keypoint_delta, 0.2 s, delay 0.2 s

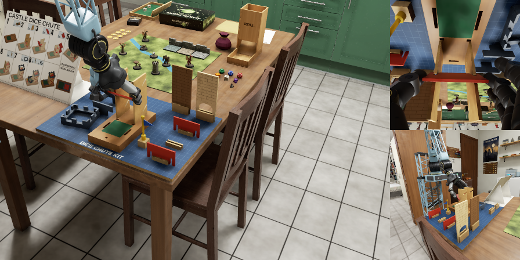R -218 693 1198, 21 85 49, -90 -2 43, 98, tips 0 -61 175, 30 74 178, 0 60 179, -30 74 178. Base. Camera 855, 3 57 82, 100 -5 0

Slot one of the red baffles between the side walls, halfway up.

R503507508488499506514499494t500517499i500500500m500478499r500500500 B500500500
